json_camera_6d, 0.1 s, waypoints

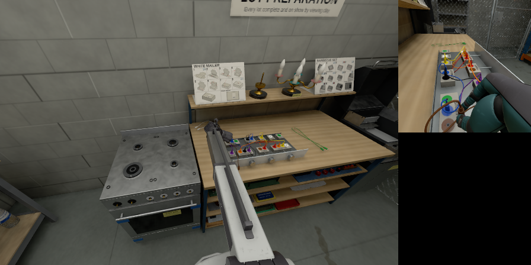R 223 43 1116, 19 33 93, 95 20 -26, 0, tips 13 41 122, 16 63 122, 7 33 71, -8 30 65, -17 31 58. Base. Camera 825, 0 -79 -61
{"arm": {"position": [0.223, 0.043, 1.116], "rotation": [0.266, -0.925, 0.272, 0.946, 0.195, -0.260], "gripper": 0.000, "thumb": [0.013, 0.041, 0.122], "index": [0.016, 0.063, 0.122], "middle": [0.007, 0.033, 0.071], "ring": [-0.008, 0.030, 0.065], "little": [-0.017, 0.031, 0.058]}, "base": [0.000, 0.000, 0.000]}

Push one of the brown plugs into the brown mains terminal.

{"arm": {"position": [0.224, 0.042, 1.117], "rotation": [0.263, -0.924, 0.277, 0.949, 0.196, -0.248], "gripper": 0.000, "thumb": [0.014, 0.050, 0.119], "index": [0.016, 0.057, 0.121], "middle": [0.007, 0.033, 0.072], "ring": [-0.009, 0.029, 0.064], "little": [-0.016, 0.031, 0.058]}, "base": [0.000, 0.000, 0.000]}
